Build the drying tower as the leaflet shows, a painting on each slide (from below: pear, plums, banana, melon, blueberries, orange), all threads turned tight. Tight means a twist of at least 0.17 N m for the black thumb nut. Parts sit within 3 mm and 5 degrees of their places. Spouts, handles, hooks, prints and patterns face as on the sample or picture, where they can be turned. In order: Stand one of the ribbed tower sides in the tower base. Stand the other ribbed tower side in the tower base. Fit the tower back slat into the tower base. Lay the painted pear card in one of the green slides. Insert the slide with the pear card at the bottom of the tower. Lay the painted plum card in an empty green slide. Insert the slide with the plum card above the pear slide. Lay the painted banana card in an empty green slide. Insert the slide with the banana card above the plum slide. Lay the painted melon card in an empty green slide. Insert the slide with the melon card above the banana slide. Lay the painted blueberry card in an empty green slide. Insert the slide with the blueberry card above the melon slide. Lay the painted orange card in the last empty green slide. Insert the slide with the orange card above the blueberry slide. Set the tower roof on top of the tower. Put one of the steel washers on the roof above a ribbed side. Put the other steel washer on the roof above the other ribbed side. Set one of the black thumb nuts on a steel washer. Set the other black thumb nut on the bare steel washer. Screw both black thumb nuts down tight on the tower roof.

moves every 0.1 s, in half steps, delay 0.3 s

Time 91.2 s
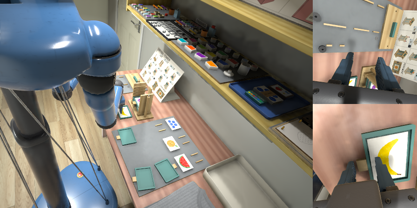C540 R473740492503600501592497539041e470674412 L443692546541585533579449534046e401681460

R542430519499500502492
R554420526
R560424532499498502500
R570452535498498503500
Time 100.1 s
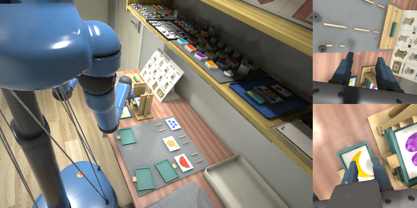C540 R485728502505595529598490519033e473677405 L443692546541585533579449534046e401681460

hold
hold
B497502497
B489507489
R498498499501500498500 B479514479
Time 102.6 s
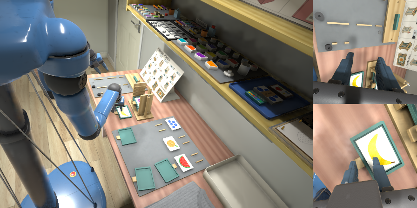C540 R472734492509594533599488505033e452678394 L439692542544585529582449525046e389681460

R502502501491492501500
R500502500482482501500
R497500501477476503500
R497500501472476503500
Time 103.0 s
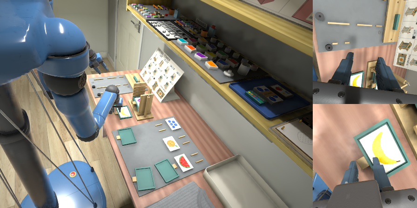C540 R472734492509594532599489506033e452678395 L440692542544585529582449525046e389681460

R500502500471474503500
R502502501472474503500
R502500501480480502500
R501498498484486502500
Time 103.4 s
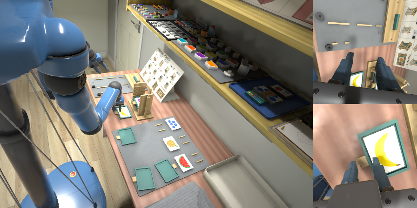C540 R472735492502599512596494528033e455673407 L440692542544585529582449525046e389681460

R499500497
hold
hold
hold
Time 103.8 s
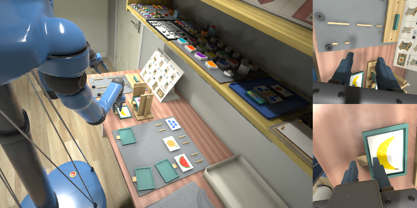C540 R472735492500600500592500539033e456670414 L440692542544585529582449525046e389681460

R498512499
R496526498
R496528498
R500520500
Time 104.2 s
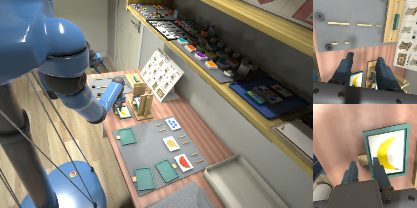C540 R472736492500600500592500539033e456670414 L440692542544585529582449525046e389681460

R500510500
hold
hold
R500502500500500500488
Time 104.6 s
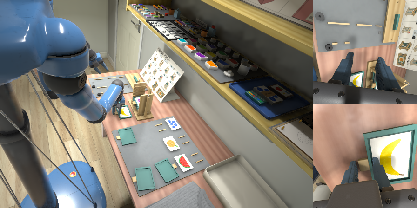C540 R471740492500600500592500539033e456669414 L440692542544585529582449525046e389681460

hold
hold
hold
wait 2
R499504497499500502494
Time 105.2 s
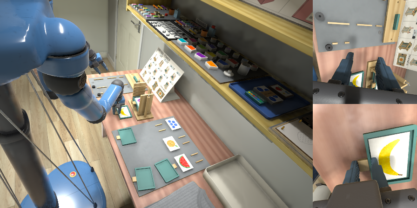C540 R471740492501600500592499539026e456669414 L440692542544585529582449525046e389681460

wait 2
R499482497
R498458499
R496426505
R493406506
R511406511501498498500
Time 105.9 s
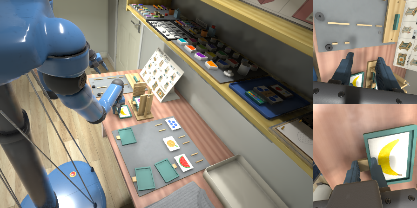C540 R471734492500600500592500539025e456670414 L440692542544585528582449525046e389681460

R530422515
R533458514
R524494510
R511506505
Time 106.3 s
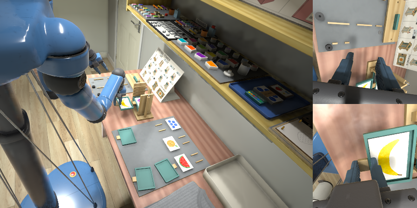C540 R474717494500600501592499540025e457668416 L439692542544585529582449525046e389681460

hold
hold
hold
hold
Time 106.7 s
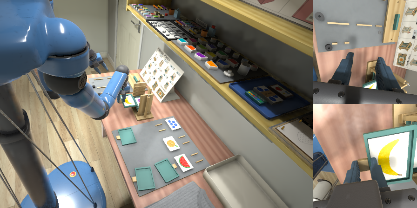C540 R477716496500600500592500540025e459667418 L440692542544585529582449525046e389681460

hold
hold
hold
hold
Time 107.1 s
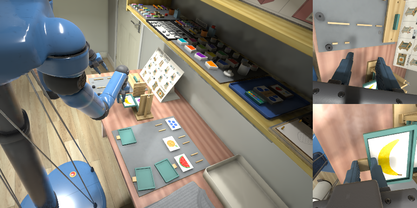C540 R477716496500600501592500540025e459667418 L440692542544585529582449525046e389681460

R504500502
R515500506
R537500516
R555500524
R566500528
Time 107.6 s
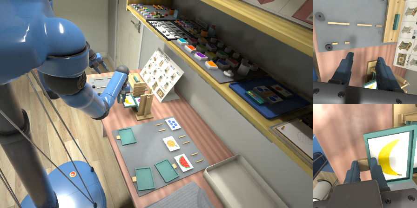C540 R479716497500600500592500540025e459666419 L440692542544585529582449525046e389681460

R570498530
R563498527
R550498521
R528498512
